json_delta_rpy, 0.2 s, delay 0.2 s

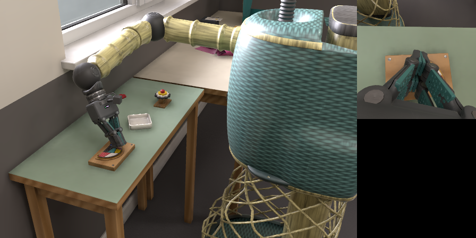R 493 274 52, -51 17 -84, 32 95 0, 0. Camera -24 1136 680, 30 -82 -48, -94 -35 2

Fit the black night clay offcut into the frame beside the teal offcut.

{"arm": {"position": {"x": 0.4, "y": 0.8, "z": -0.1}}}
